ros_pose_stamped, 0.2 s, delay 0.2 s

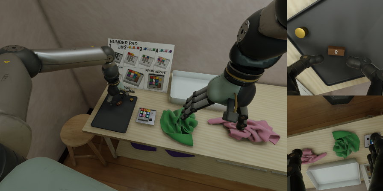R 396 -75 1130, 0 0 -100, 0 100 0, 126, tips 0 -75 145, 23 74 147, 0 74 147, -23 74 147. L 566 353 835, 4 -2 -100, -92 38 -5, 38, tips 0 29 129, 23 -102 129, 0 -27 131, -23 -102 129. Base. Camera 129 30 1453, 63 24 -74, 35 -93 0
right_pose: {position: {x: 0.3962, y: -0.0752, z: 1.1297}, orientation: {x: 0.000, y: -1.000, z: 0.001, w: 0.001}}
right_gripper: {position: 0.1261}
right_thumb: {thumb_x: 0.0000, thumb_y: -0.0753, thumb_z: 0.1451}
right_index: {index_x: 0.0230, index_y: 0.0736, index_z: 0.1467}
right_middle: {middle_x: 0.0000, middle_y: 0.0736, middle_z: 0.1467}
right_ring: {ring_x: -0.0230, ring_y: 0.0736, ring_z: 0.1467}
left_pose: {position: {x: 0.5663, y: 0.3535, z: 0.8352}, orientation: {x: -0.557, y: 0.830, z: -0.021, w: 0.011}}
left_gripper: {position: 0.0381}
left_thumb: {thumb_x: 0.0000, thumb_y: 0.0286, thumb_z: 0.1289}
left_index: {index_x: 0.0230, index_y: -0.1023, index_z: 0.1291}
left_middle: {middle_x: 0.0000, middle_y: -0.0272, middle_z: 0.1309}
left_ring: {ring_x: -0.0230, ring_y: -0.1024, ring_z: 0.1292}
base: {forward: 0.0000, left: 0.0000, turn_left: 0.000}

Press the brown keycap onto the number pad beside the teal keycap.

right_pose: {position: {x: 0.3960, y: -0.0753, z: 1.1298}, orientation: {x: 0.000, y: -1.000, z: 0.001, w: 0.001}}
left_pose: {position: {x: 0.5670, y: 0.3528, z: 0.8225}, orientation: {x: -0.557, y: 0.830, z: -0.021, w: 0.011}}
left_thumb: {thumb_x: 0.0000, thumb_y: 0.0287, thumb_z: 0.1298}
left_index: {index_x: 0.0230, index_y: -0.1018, index_z: 0.1298}
left_middle: {middle_x: 0.0000, middle_y: -0.0272, middle_z: 0.1308}
left_ring: {ring_x: -0.0230, ring_y: -0.1020, ring_z: 0.1298}
base: {forward: 0.0001, left: 0.0000, turn_left: 0.000}
